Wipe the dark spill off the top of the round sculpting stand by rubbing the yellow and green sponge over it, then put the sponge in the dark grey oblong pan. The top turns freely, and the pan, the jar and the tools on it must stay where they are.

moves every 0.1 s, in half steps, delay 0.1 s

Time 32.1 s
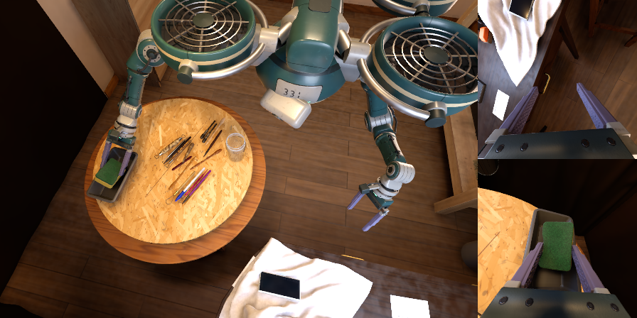C565 R386706334459562434409475533069e439625394 L605725295476589462473532591080e621682372

hold
R500498500
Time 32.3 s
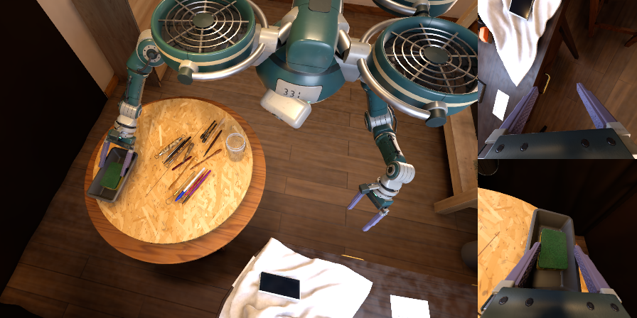C565 R386706334459562434409475533069e439625394 L605725295476589462473532591080e621682372

R500492500
hold
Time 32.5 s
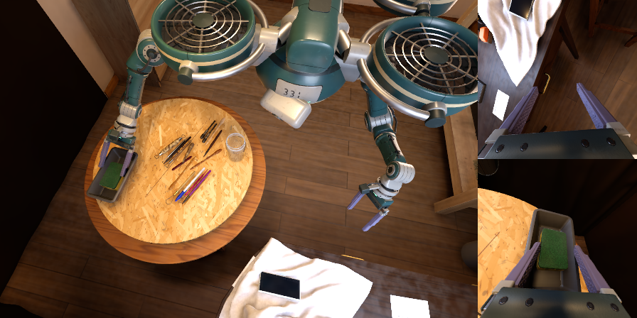C565 R386705334459562434409475533069e439625394 L605725295476589462473532591080e621682372

hold
hold
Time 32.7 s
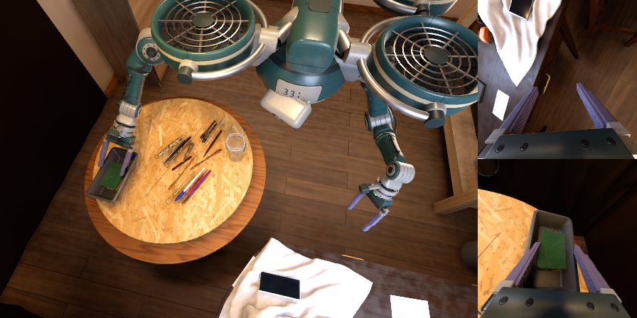C565 R386705334459563434409475533069e439625394 L605725295476589462473532591080e621682372

R500498500 L500498500
R500490500e500490500 L500492500e500492500
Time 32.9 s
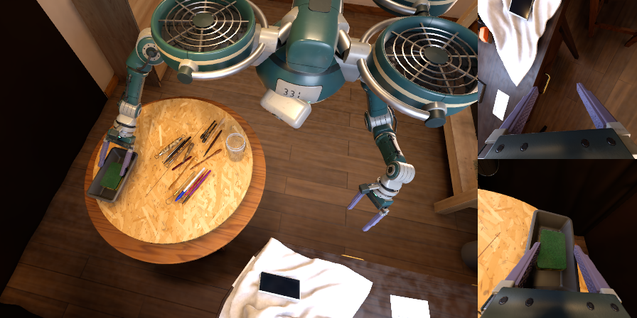C565 R386705334459562434409475533069e439625394 L605725295476589462473532591080e621682372

R500478500e500478500 L500478500e500478500
R500462500e500462500 L500462500e500462500
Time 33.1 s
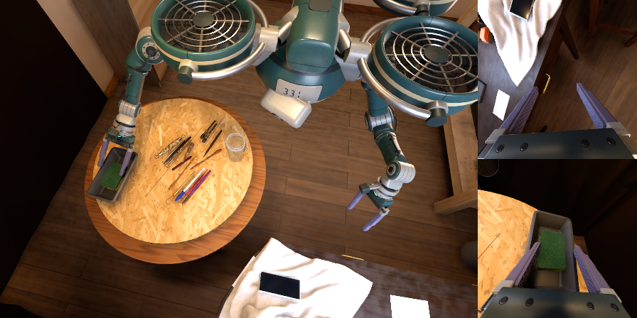C565 R386703334459562434409475533069e439623394 L605723295476589462473532591080e621681372

R500450500e500450503 L500450500e502454499
R500444500e500446506 L500444500e503452497
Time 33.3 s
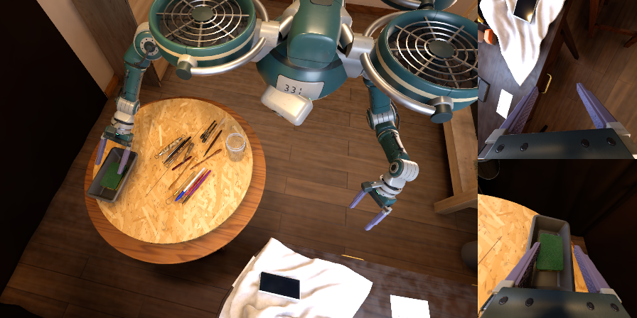C565 R386698334459562434409475533069e439618395 L605718295476589462473532591080e622676372

R500446500e500448506 L500446500e502454499
R500452500e501452502 L500452500e500454500
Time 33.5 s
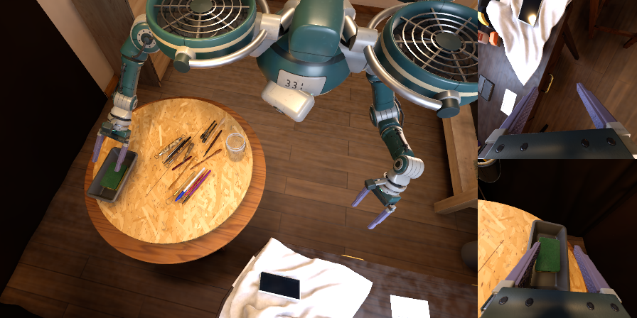C565 R386693334459563434409475533069e439612395 L605712295476589462473532591080e622671372

R500500500500500500500 L500500500
hold
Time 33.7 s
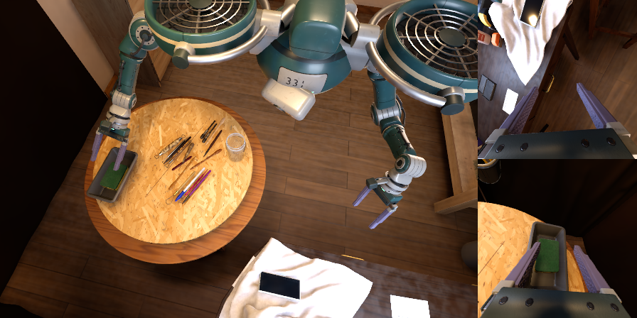C565 R386693335459563434409475533069e439613395 L605713295476589462473532591080e622672372

hold
hold
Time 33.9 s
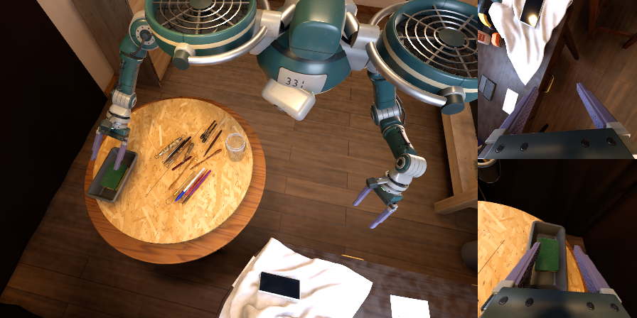C565 R386693334459563434409475533069e439613395 L605713295476589462473532591080e622672372

L500498500
hold
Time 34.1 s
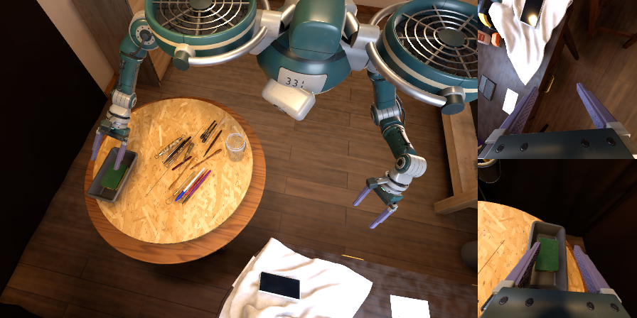C565 R386693334459563434409475533069e439613395 L605713295476589462473532591080e622672372

R500500500 L500500500
hold
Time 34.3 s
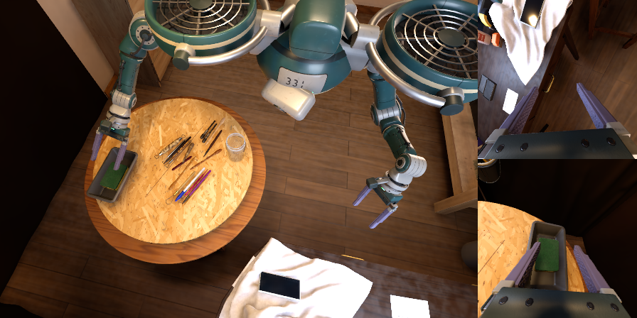C565 R386693334459563434409475533069e439613395 L605713295476589462473532591080e622672372

hold
hold
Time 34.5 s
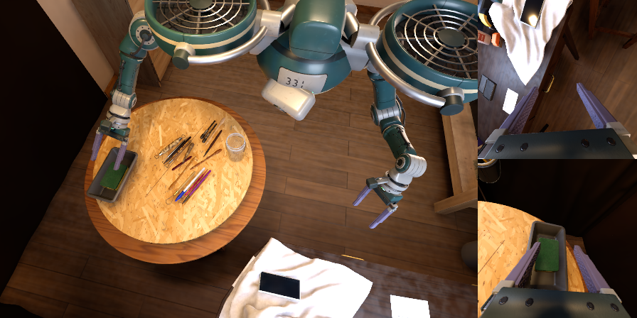C565 R386693334459563434409475533069e439613395 L605713295476589462473532591080e622672372

hold
R502500499
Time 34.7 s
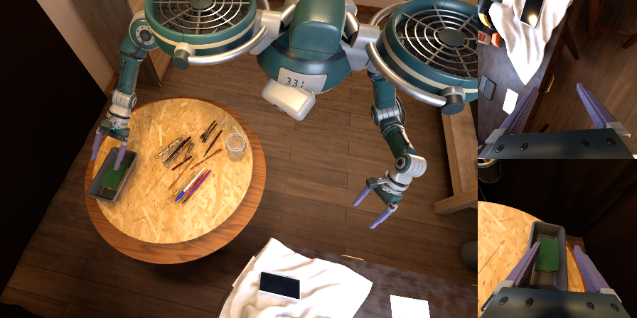C565 R386693334459563434409475533069e439613395 L605713295476589462473532591080e622672372

R508498491493502495500
R517496480484502490500
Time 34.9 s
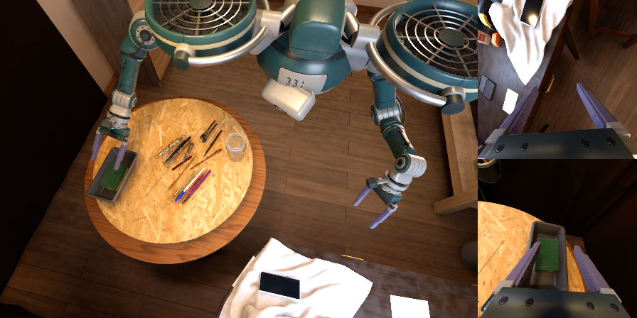C565 R386693334459562433409477534069e439613395 L605713295476589462473532591080e622672372

R521488472474504485500
R521476466467506483500
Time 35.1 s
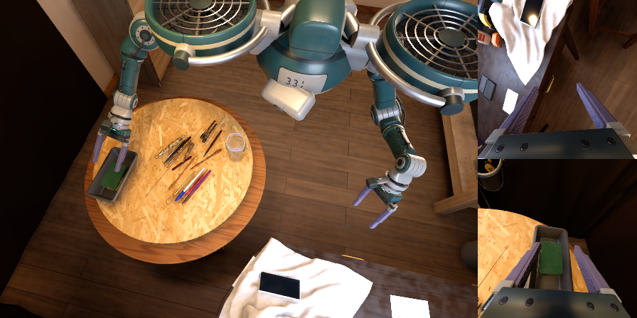C565 R389692331461558429408484537069e439614396 L605713295476589462473532591080e622672372

R518466463464506483500
R517462464464504483500
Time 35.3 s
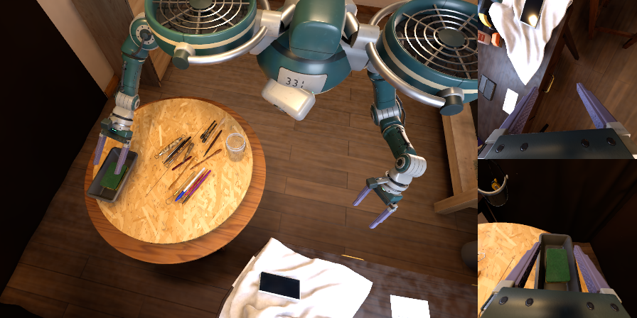C565 R390689327463552423409494541069e439615398 L605713295476589462473532591080e622672372

R514460470466504485500
R509462477468504488500
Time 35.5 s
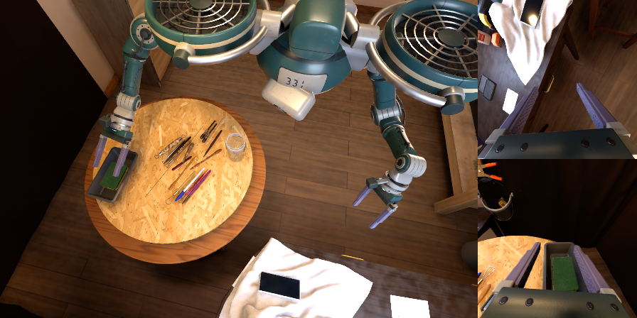C565 R392684324464542417410507542069e439616399 L605713295476589462473532591080e622672372

R506468482477502491500
R504478489485500495500
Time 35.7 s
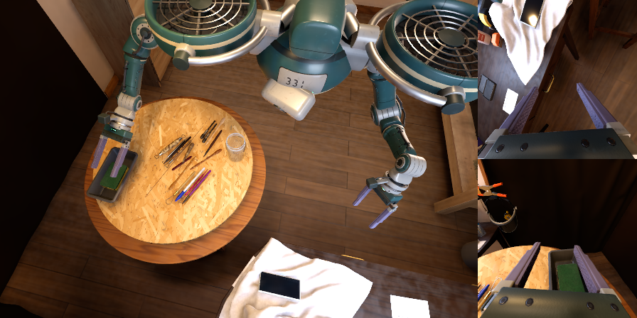C565 R392682322465538414410511542069e438617400 L605713295476589462473532591080e622672372

R502486493492500497500
hold
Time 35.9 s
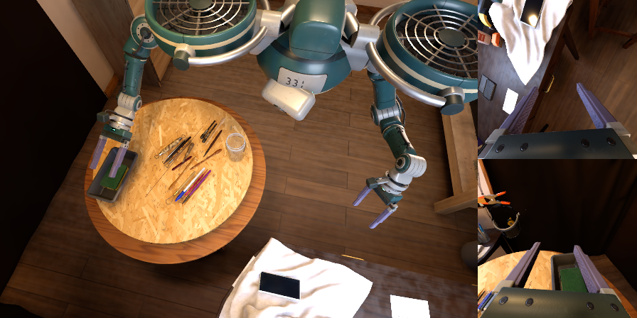C565 R393680321465535413410514542069e438617400 L605713295476589462473532591080e622672372

R500500500
hold
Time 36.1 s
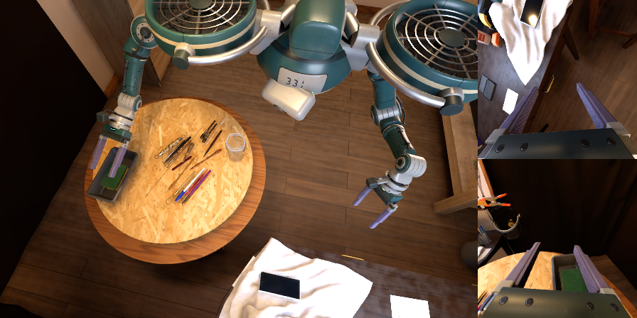C565 R393680321465535413410514542069e438617400 L605713295476589462473532591080e622672372

hold
hold
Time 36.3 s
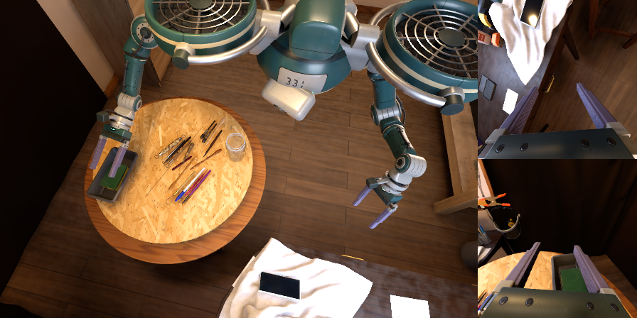C565 R393680322465535413410514542069e438617400 L605713295476589462473532591080e622672372

hold
hold
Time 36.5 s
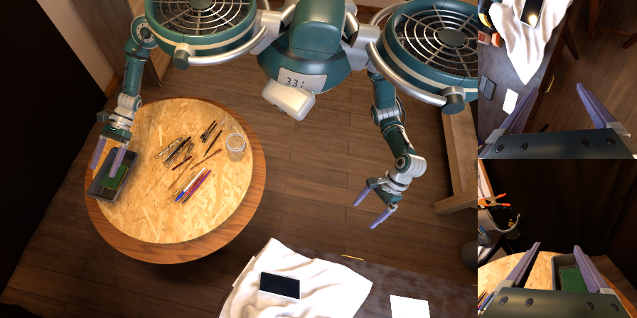C565 R393680322465535413410514542069e438617400 L605713295476589462473532591080e622672372

hold
hold
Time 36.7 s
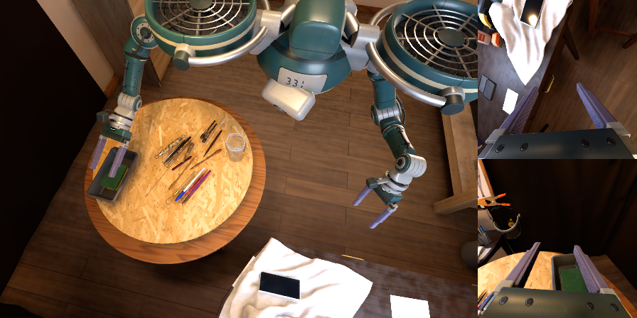C565 R393680322465535413410514542069e438617400 L605713295476589462473532591080e622672372

hold
hold
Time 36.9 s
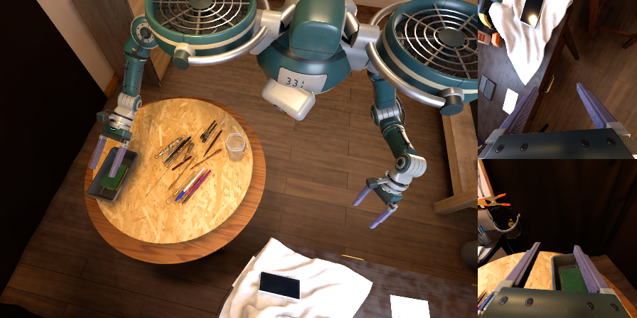C565 R393680322465535413410514542069e438617400 L605713295476589462473532591080e622672372

hold
hold
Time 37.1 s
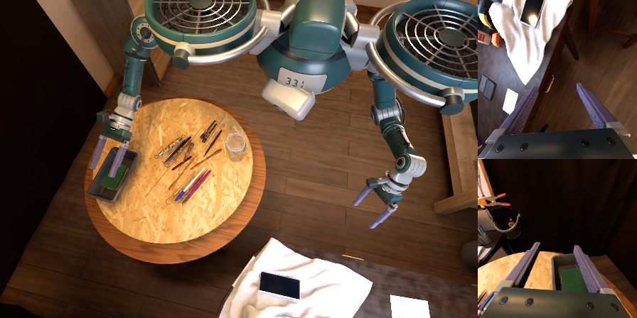C565 R393680322465535413410514542069e438617400 L605713295476589462473532591080e622672372

hold
hold
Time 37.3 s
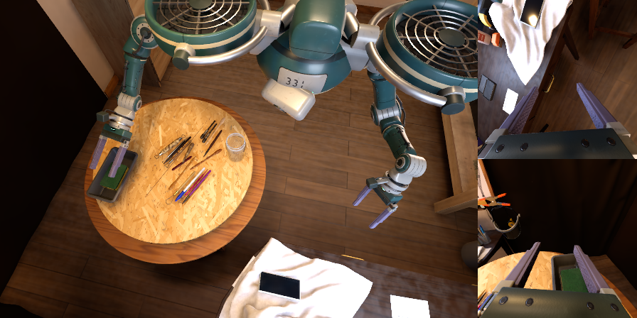C565 R393680322465535413410514542069e438617400 L605713295476589462473532591080e622672372

hold
hold
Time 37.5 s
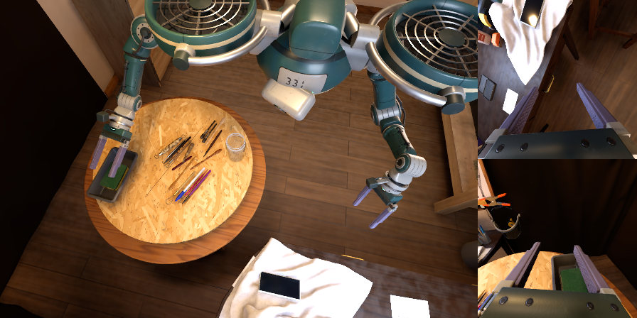C565 R393680322465535413410514542069e438617400 L605713295476589462473532591080e622672372

done
